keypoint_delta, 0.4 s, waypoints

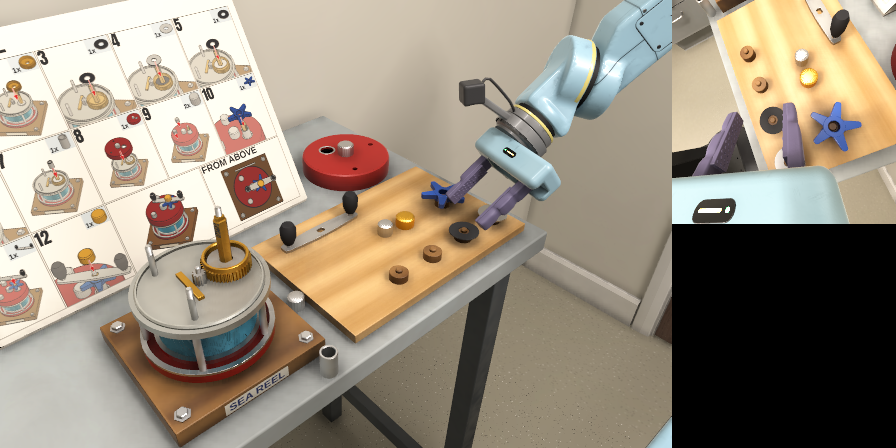R 145 385 579, -71 62 -34, -44 -1 90, 48. Camera 449, -1 59 81, 100 1 0

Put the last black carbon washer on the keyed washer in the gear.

R500529498
